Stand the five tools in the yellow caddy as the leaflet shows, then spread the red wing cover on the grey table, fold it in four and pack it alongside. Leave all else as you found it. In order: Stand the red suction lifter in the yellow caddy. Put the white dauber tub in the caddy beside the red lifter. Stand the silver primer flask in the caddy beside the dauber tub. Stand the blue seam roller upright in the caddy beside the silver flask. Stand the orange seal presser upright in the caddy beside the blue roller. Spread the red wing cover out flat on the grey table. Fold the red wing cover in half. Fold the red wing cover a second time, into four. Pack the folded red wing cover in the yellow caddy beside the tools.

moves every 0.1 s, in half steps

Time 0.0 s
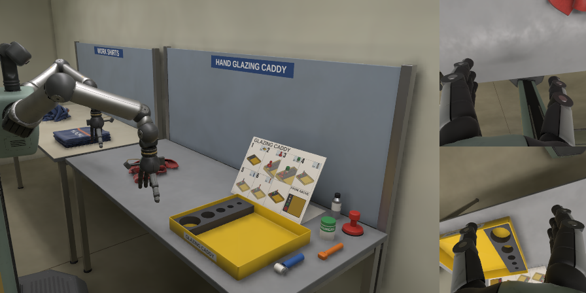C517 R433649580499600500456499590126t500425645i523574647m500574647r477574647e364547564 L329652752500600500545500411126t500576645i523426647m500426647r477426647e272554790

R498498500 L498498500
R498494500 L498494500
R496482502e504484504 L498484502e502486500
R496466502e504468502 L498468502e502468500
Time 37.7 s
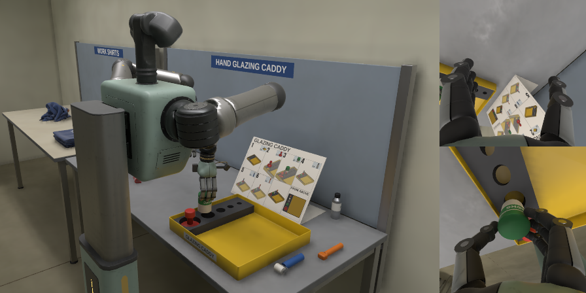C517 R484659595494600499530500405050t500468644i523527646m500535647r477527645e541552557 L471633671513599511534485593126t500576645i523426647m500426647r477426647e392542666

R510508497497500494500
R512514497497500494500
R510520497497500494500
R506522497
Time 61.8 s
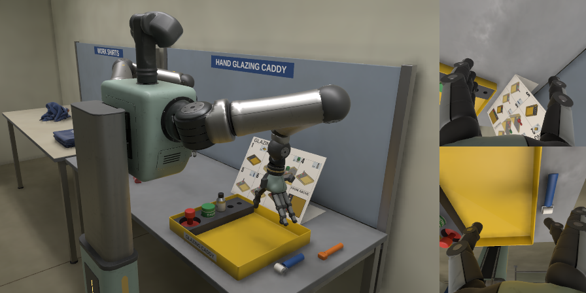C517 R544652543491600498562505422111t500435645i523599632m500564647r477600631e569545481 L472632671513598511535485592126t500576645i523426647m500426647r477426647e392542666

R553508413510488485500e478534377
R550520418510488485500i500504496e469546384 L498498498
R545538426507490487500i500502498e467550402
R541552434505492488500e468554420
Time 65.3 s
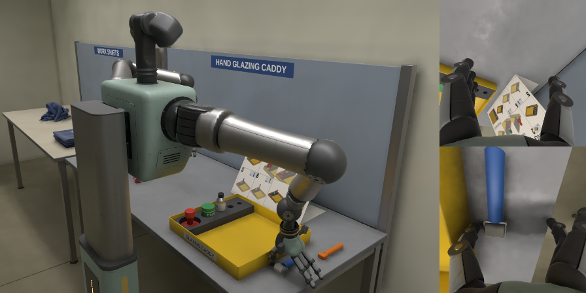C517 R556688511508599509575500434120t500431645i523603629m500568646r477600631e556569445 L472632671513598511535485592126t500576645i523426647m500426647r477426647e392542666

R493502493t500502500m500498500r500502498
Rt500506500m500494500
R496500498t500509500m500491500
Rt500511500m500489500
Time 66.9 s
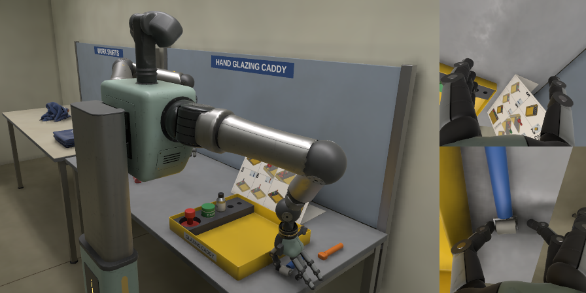C517 R555688510508599509575500434055t500461645i523603629m500533646r477600632e556569444 L472632671513598511535485592126t500576645i523426647m500426647r477426647e392542666

Rt500510499i500498502m500484497r500502498
Rt500520496i500494505m500468490r500499501
Rt500526493m500462485r500495504
Rt500500501i500502499m500510503r500504496
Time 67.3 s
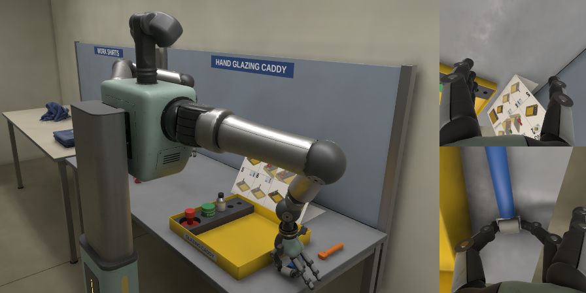C517 R555688510507599509575500434034t500468644i523598633m500520644r477597634e556569444 L472632671513598511535485592126t500576645i523426647m500426647r477426647e392542666

Rm500514503r500504496
Rm500516503r500506495
Rm500510501
Rt500502500m500499500
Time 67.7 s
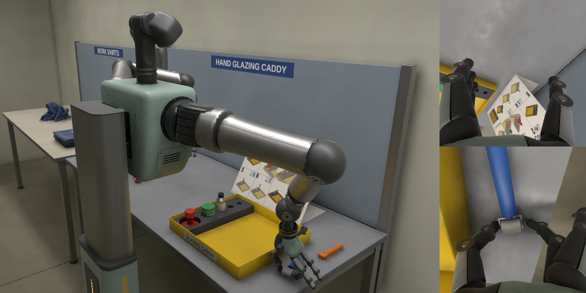C517 R555688510508599509575500434047t500468645i523602629m500533647r477603629e556569444 L472632671513598511535484592126t500576645i523426647m500426647r477426647e392542666

Rt500505500m500495500
hold
Rt500505500m500495500
Rt500505500m500495500
Rt500505500m500495500
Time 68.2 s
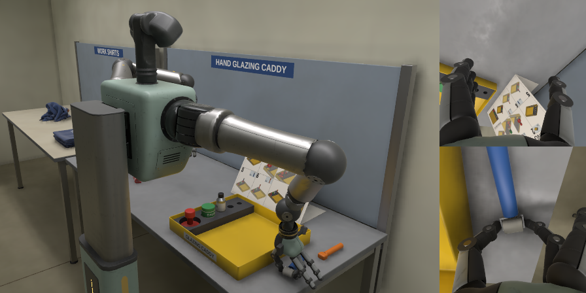C517 R555688510507599509575500434038t500472645i523602629m500528647r477603629e556569444 L472632671513598511535485592126t500576645i523426647m500426647r477426647e392542666

R498500498t500502499m500497499
Rt500504499i500496503m500494498r500498502
Ri500494505r500495504
Rt500505499i500494505m500493499r500494505
Ri500495504r500495504
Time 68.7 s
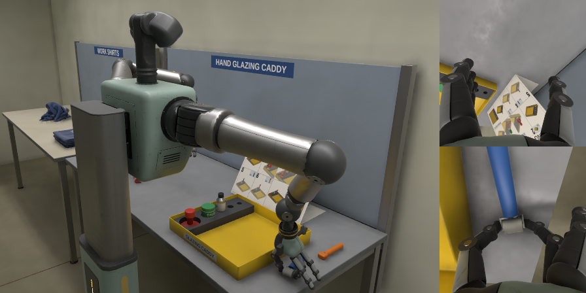C517 R555688510507599509575500434037t500472645i523598633m500527646r477598633e556569444 L472632671513598511535485592126t500576645i523426647m500426647r477426647e392542666

Ri500494504r500495504
Ri500494504r500495504
R500498500
R500490500i500496503
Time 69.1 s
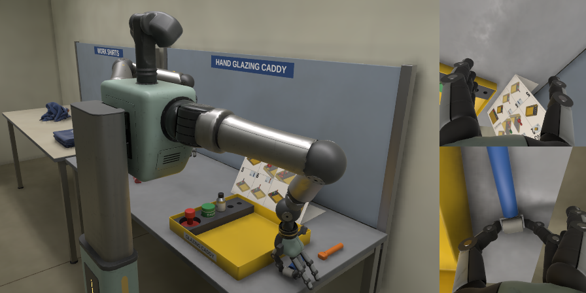C517 R555688510507599509575500434036t500473645i523591638m500527647r477593637e556569444 L472632671513598511535485592126t500576645i523426647m500426647r477426647e392542666

R504478502r500499500
R506460505
R507446509500500502500
R509438509498500502500m500493498r500497502
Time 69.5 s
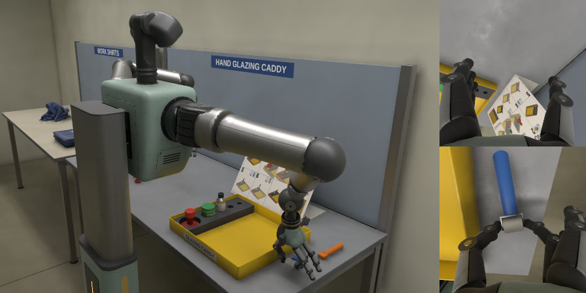C517 R557680511507599509575501434036t500473645i523589639m500527647r477592637e555567442 L472632671513598512535484592126t500576645i523426647m500426647r477426647e392542666

R509436509
R513436513
R517438516498500502500
R520440518
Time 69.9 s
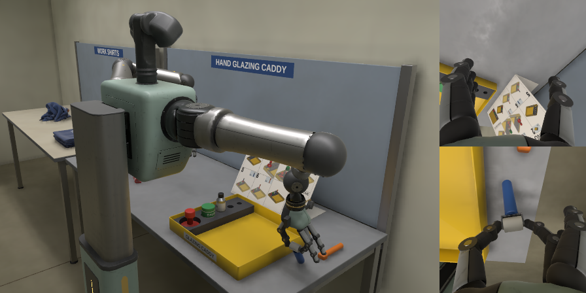C517 R560666514506600508575500434036t500473645i523589639m500527647r477589639e554564441 L472632671513598512535484592126t500576645i523426647m500426647r477426647e392542666

R524442520
R524446520
R522448518
R517462514498500500500e510480519
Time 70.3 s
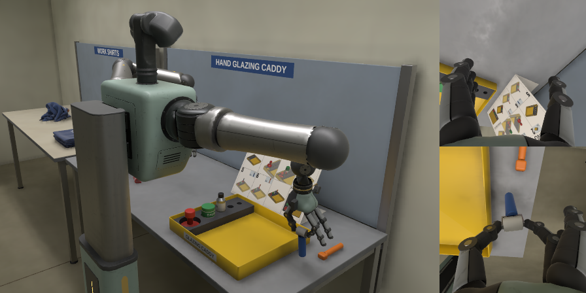C517 R566655518506600507575500434036t500473645i523589639m500527647r477589640e556561443 L472632671513598511535485592126t500576645i523426647m500426647r477426647e392542666

R509474509
R504486504
hold
hold
